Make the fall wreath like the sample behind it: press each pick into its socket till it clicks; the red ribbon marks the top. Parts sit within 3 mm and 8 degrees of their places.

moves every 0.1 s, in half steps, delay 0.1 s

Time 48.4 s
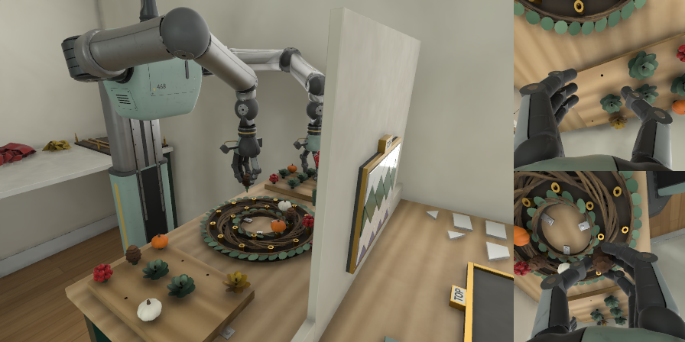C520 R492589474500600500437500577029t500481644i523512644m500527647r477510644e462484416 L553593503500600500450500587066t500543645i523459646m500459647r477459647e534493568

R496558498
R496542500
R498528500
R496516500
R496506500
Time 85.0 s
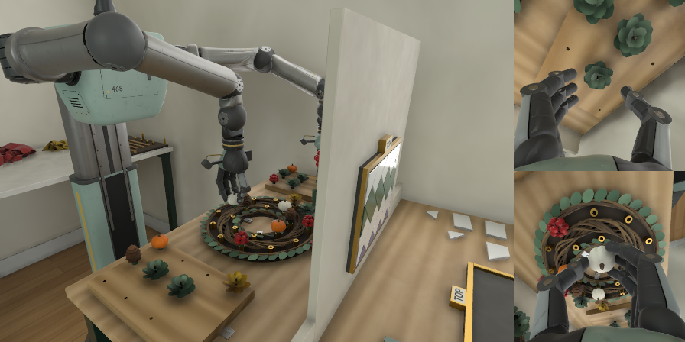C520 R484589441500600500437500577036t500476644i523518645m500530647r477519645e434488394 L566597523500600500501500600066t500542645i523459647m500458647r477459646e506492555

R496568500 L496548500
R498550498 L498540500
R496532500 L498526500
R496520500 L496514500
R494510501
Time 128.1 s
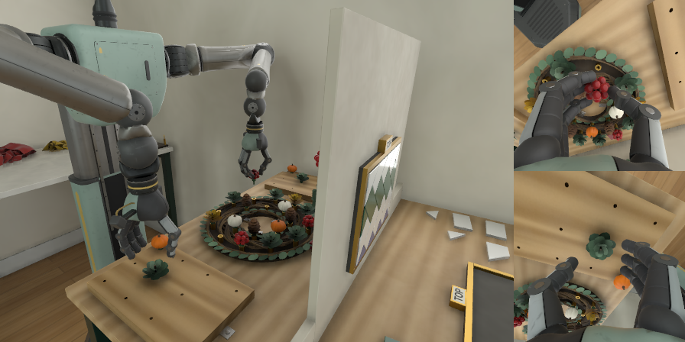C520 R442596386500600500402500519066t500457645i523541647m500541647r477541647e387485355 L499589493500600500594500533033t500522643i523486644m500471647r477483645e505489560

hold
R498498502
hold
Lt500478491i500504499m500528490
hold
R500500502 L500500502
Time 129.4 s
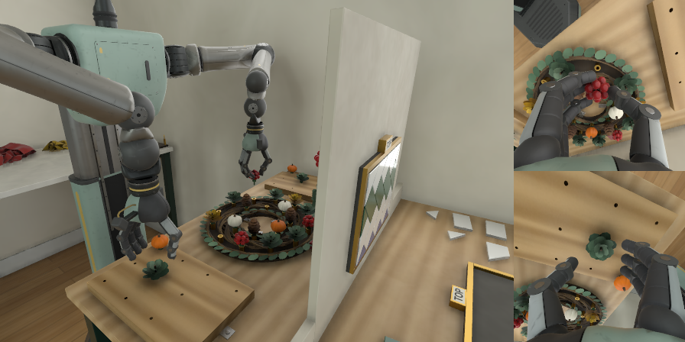C520 R442598387500600500402500519066t500457645i523541647m500541647r477541647e388486355 L499591493500600500594500533033t500522643i523486644m500471647r477483645e505490560

R498544500e510534501 L500558502t500479492r500509496
R500534500498500498500e512522503 L498540502
R498524502 L496528502
R496512502 L496516502
hold
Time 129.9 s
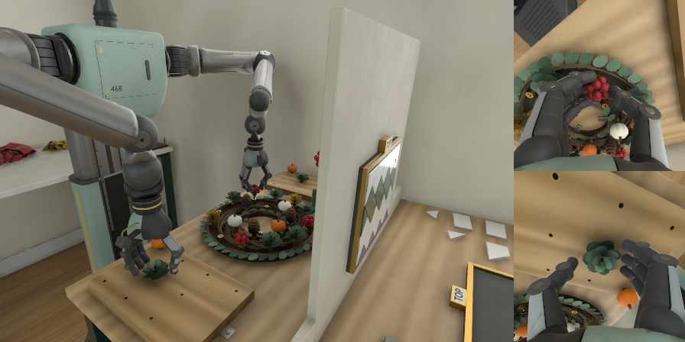C520 R442608387500600500402500519066t500457645i523541647m500541647r477541647e389494355 L499605493500600500594500533033t500522644i523487644m500471647r477483644e506497557

hold
hold
L500516500
Rt500502500i500498500m500498500r500498500 L498530500
Rt500505500i500495500m500495500r500495500 L498522502
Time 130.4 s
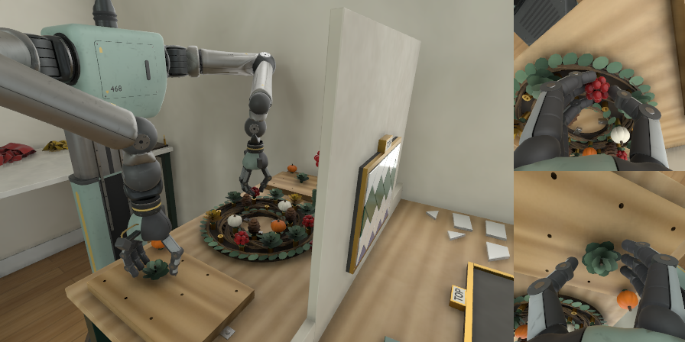C520 R442608387500600500402500519066t500457645i523541647m500541647r477541647e389494355 L499607493500600500595500533033t500523644i523487644m500471647r477483644e506498557

Rt500508500i500491500m500491500r500491500 Lt500475489i500505498m500521495r500507498
Rt500511500i500489500m500489500r500489500
Rt500512500i500489500m500488500r500489500
Rt500508498i500497499m500496499r500497499 Lt500475489m500523494r500509498
Rt500518495i500494498m500490498r500494498
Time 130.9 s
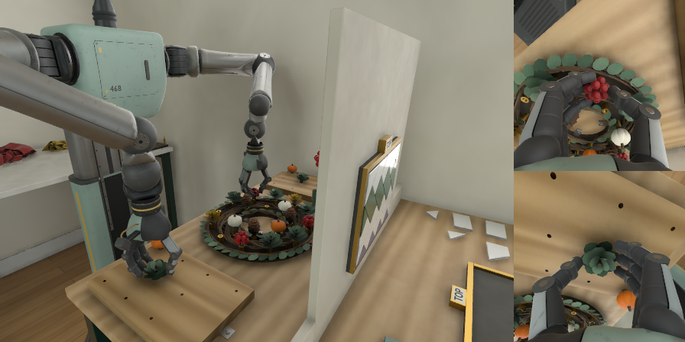C520 R442608387500600500402500519051t500466646i523529647m500534647r477529647e389494356 L499608493500600500595500533033t500521643i523486644m500470647r477483644e506499556

Rt500528490i500490497m500482496r500489497
Rt500527490i500488497m500479495r500489497
Rt500529489i500484496m500474494r500485496 L500502500
L500494500
L500492500
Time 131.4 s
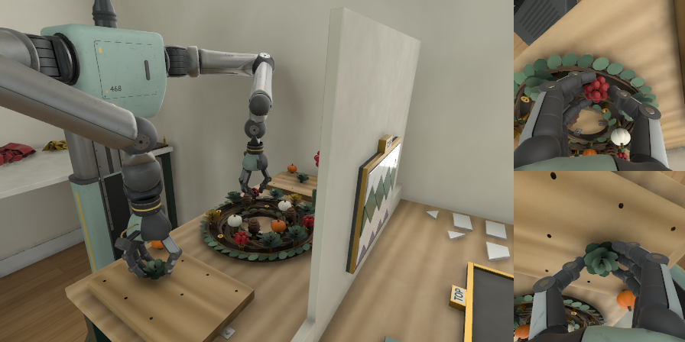C520 R442608387500600500402500519048t500470644i523527646m500536647r477527646e389494355 L499608493500600500595500533033t500521643i523486644m500470648r477482645e506499557

Rt500528490
hold
R498498502
Lt500477490
Ri500487497r500487497
R498496502 Lt500483493i500504498m500518495r500507497
R498476502 L498498500t500494498i500502499m500506499r500502499
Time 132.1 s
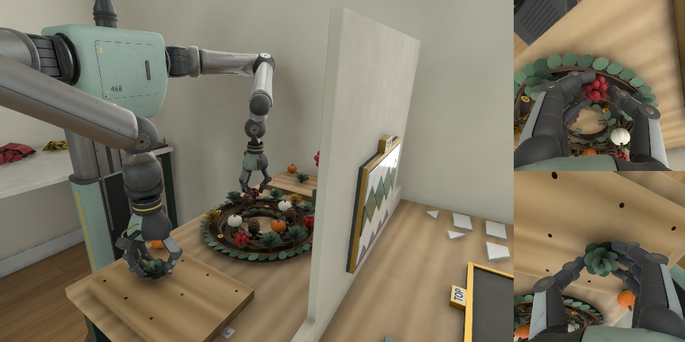C520 R442608387500600500402500519048t500470644i523527646m500536647r477526646e389494355 L499607493499600500594501533033t500521643i523486644m500470648r477482645e506499557

R498450502 L498500500t500501500i500499500m500499500r500499500
R500426504
R505418511t500527491 Li500499500m500499500r500499500
R525424533 Lt500500499i500499500r500499500
R542440557e557462526 L500496500t500502500i500496500m500497500r500497500
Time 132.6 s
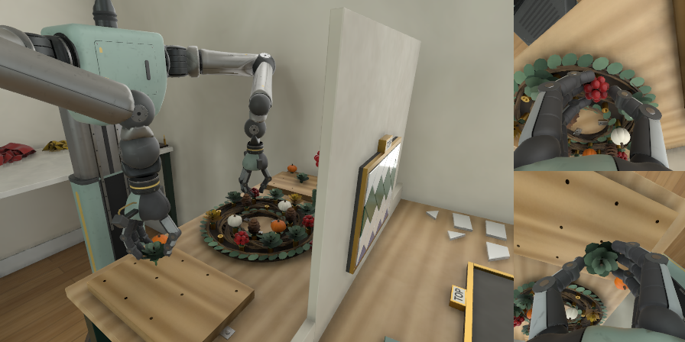C520 R443594388501600500402501519048t500470644i523527646m500536647r477527646e386487355 L499607493500600500594500533038t500523644i523484644m500468648r477481645e506499557

R556464575 L500476502t500508500i500488501m500495499r500489501
R561484583 L500450504t500513501i500480502m500493499r500484501
R561496587 L505430513i500480501m500495499r500488501
R561500587 L513424528t500503501i500494501m500502499r500498500
R561500583 L530446556t500503501i500499501m500501500r500499501e481468560
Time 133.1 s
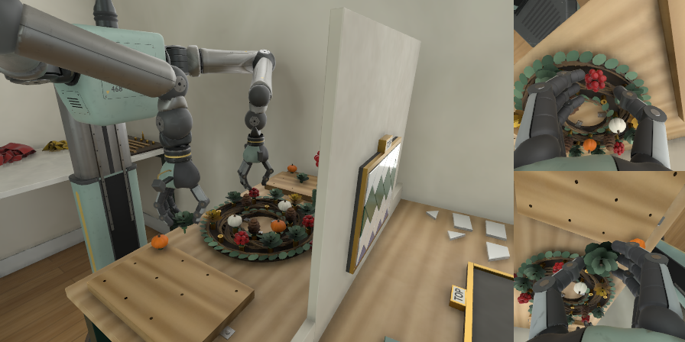C520 R458586407500600499402500519048t500469644i523526646m500535647r477526646e406482365 L500598494500600500594500533054t500533644i523467646m500462647r477467646e505494560

R560500581 L545472581500502500500t500504500i500499500m500499500r500497500
R551502570 L554492594500504500500t500504500i500498500m500498500
R540508557 L556498597t500503500m500499500
R526512535 L556498593502502498500m500501500
R512516517 L555496590502504498500m500502500
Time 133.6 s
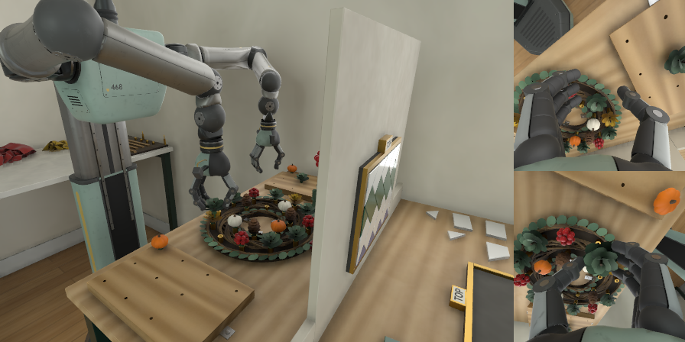C520 R473587428500600499402500519048t500469644i523526646m500535647r477526646e424485380 L512591515499600499595501531058t500537645i523464646m500462647r477464646e497491581

R502512504 L553496590
L553498590500502498500
Rt500526492i500488497m500476494r500488497 L554498592500504498500
L556498595
L554498592502502498500
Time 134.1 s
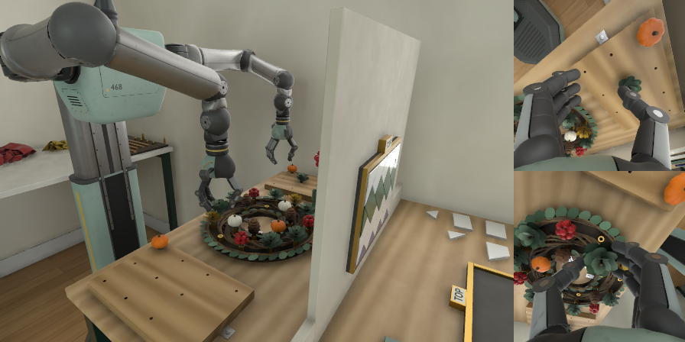C520 R474589430500600500402500519049t500469644i523526646m500535647r477526646e427487382 L528591541500600500596500528057t500538645i523464646m500463647r477464646e486493595

L553500590502504498500
L544510575
L532520556500502500500
L519526532500502500500
L506526515502502498500
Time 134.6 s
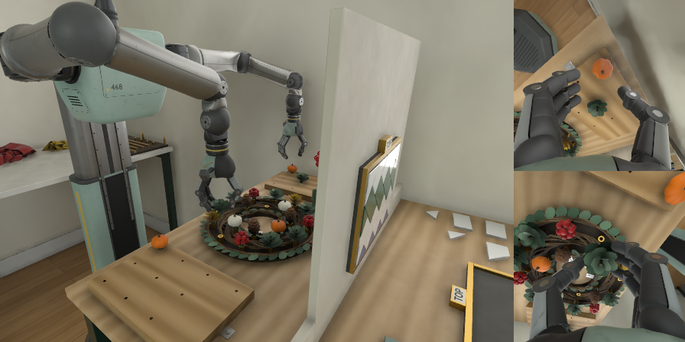C520 R475589430500600500402500519049t500469644i523526646m500535647r477526646e427487382 L541593562500600500597501526057t500538645i523464646m500463647r477464646e483494599

L500514504
L498502500
hold
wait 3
L496498498
L494496497
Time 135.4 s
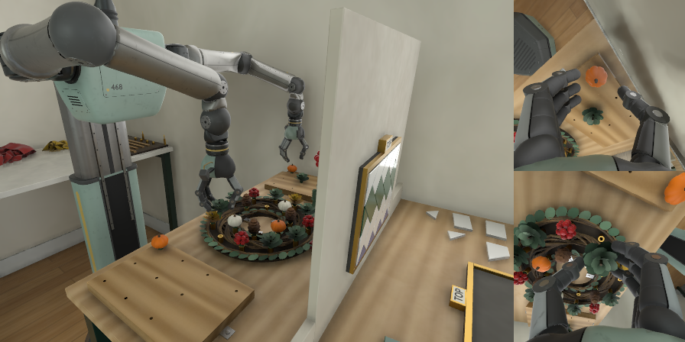C520 R475589430500600500402500519049t500469644i523526646m500535647r477526646e427487382 L542597565500600500597500525057t500538645i523464646m500463647r477464646e484495598

L496496498
hold
hold
hold
R496532498 L496518500
R496564498 L496538500
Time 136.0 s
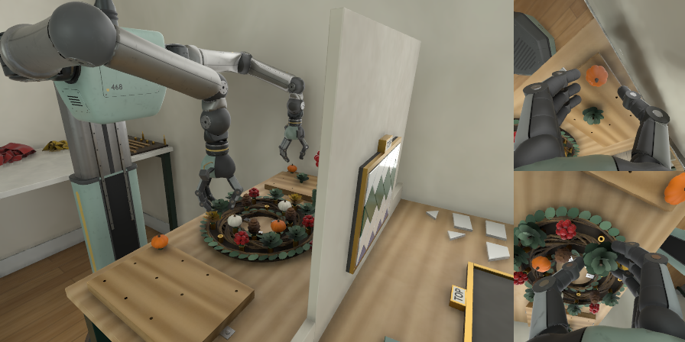C520 R475589430500600500402500519049t500469644i523526646m500535647r477526646e427487382 L542597564500600500597500525057t500538645i523464646m500463647r477464646e484495598

R496566500 L496544500
R498548500 L498538500
R498532500 L496526502
R496522500 L496516500
R496510500
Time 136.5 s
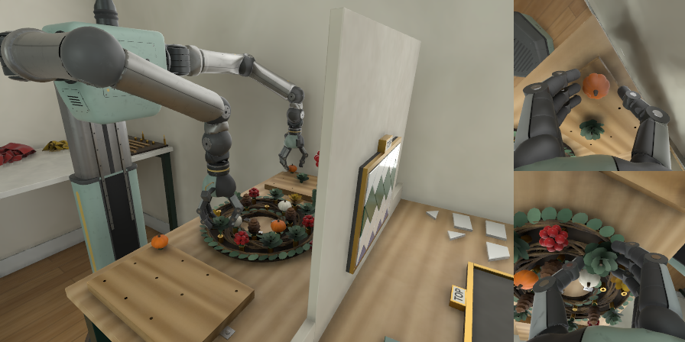C520 R475604430500600500402500519049t500469644i523526646m500535647r477526646e428496384 L542607564500600501597500525057t500538645i523464646m500463647r477464646e486497596

hold
L496498500
hold
hold
hold
R498514500
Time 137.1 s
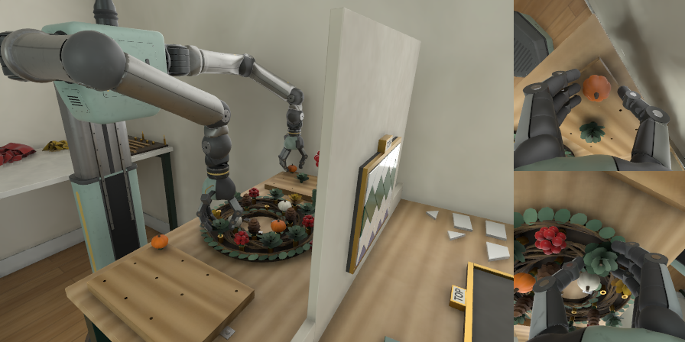C520 R474605430500600500402500519049t500469644i523526646m500535647r477526646e428497384 L542608564500600501597500525057t500538645i523464646m500463647r477464646e486498595

R498528500 Lt500498500i500502500m500502500r500502500
R498522500 Lt500495500i500505500m500505500r500505500
Rt500527490m500480496 Lt500491500i500508500m500509500r500508500
Lt500489500i500511500m500511500r500511500
Lt500488500i500512500m500512500r500512500
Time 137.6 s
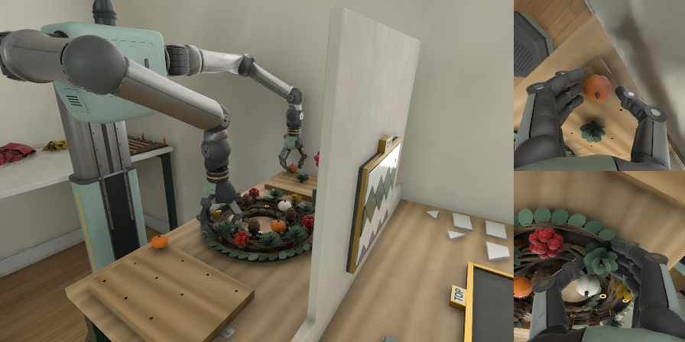C520 R474608430500600500402501519049t500469644i523527646m500536647r477526646e428499385 L541608564500600500597500525046t500533645i523469647m500469647r477469646e486498595

Rm500478496 Lt500497500i500501500m500502500r500501500
R498510500 Lt500488496i500503498m500508497r500503498
Rt500528490i500486496m500477495r500486496 Lt500478491i500508497m500515495r500508497
Lt500472488i500512496m500519494r500512496
R498500500 Lt500476489m500522493
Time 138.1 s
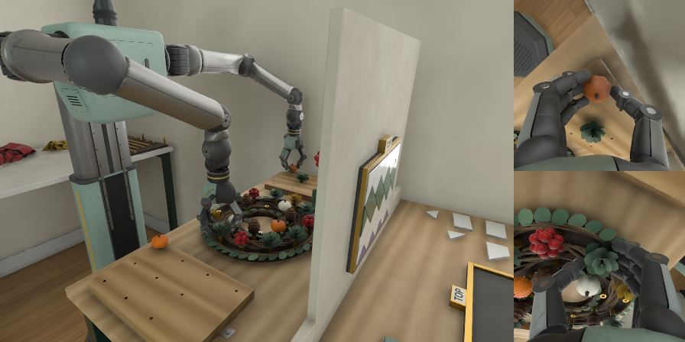C520 R474608430500600500402500519048t500470644i523527646m500536647r477527646e429499385 L542608564500600501597500525037t500524643i523480645m500469647r477479645e487498595

R498490500 Lt500475490i500509498m500527492r500512497
R498490500 Lm500528492
hold
hold
L496496500
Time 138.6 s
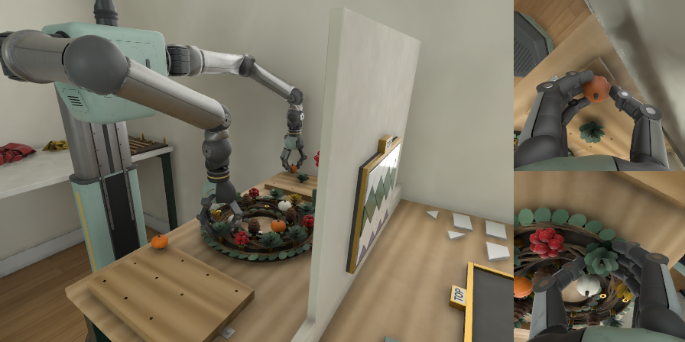C520 R474607430500600500402500519049t500470644i523527646m500536647r477527646e428499384 L542608564500600501597500525036t500523643i523482645m500469647r477480645e486498596

hold
hold
R498494500t500515496i500493498m500488498r500493498 L498474500
R498496500t500499500i500499500m500499500r500499500 L496446500
R498498500i500501500m500501500r500501500 L494422495
L491412487
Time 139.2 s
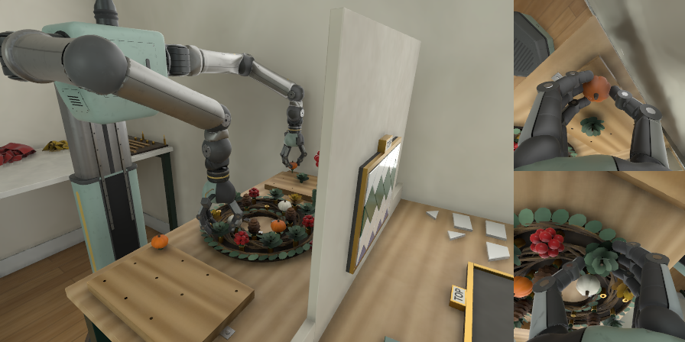C520 R474607430500600500402500519050t500469644i523528646m500537647r477528646e428498384 L542603564500600500597500525036t500523643i523483645m500469647r477480645e485497597

R498498500t500500499i500501500m500501500r500501500 L482422460
R498494500t500499500 L472440428
R498476500t500495500i500505500m500504500r500505500 L466466408
R496454500t500490501i500512500m500508500r500512500 L461486397e532486463
R488434497i500514499 L459496395500500502500
